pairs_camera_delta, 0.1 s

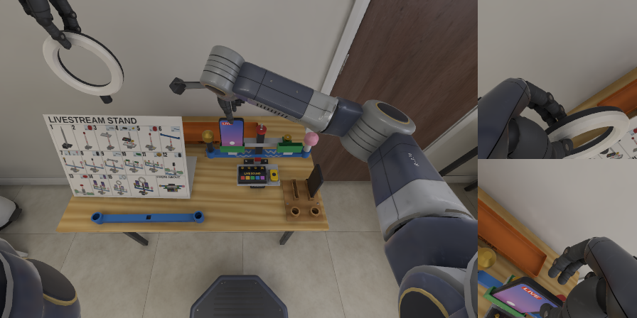R -23 -132 617, 11 56 82, -1 -82 57, 33, tips 15 23 124, 24 71 126, 6 70 126, -10 40 66, -21 39 59. L -362 -258 452, 0 57 82, 1 82 -57, 16, tips 16 -30 125, 24 -61 126, 7 -62 125, -10 -43 56, -22 -42 51. Base. Head 0 55. Camera 803, 0 -57 -82

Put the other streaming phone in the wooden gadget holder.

R: position x=+0 y=+0 z=+0 rotation rx=-0.1 ry=+0.1 rz=+0.1 grip=+1 thumb thumb_x=+0 thumb_y=+0 thumb_z=+0 index index_x=+0 index_y=+0 index_z=+0 middle middle_x=+0 middle_y=+0 middle_z=+0 ring ring_x=+0 ring_y=+0 ring_z=+0 little little_x=+0 little_y=+0 little_z=+0 | L: position x=+1 y=+0 z=-1 rotation rx=+0.0 ry=-0.1 rz=+0.1 grip=-15 thumb thumb_x=+5 thumb_y=-29 thumb_z=-11 index index_x=-3 index_y=+17 index_z=-7 middle middle_x=-1 middle_y=+12 middle_z=-5 ring ring_x=+0 ring_y=+1 ring_z=+0 little little_x=+1 little_y=+0 little_z=+0 | base forward=+0 left=+0 turn_left=+0.0
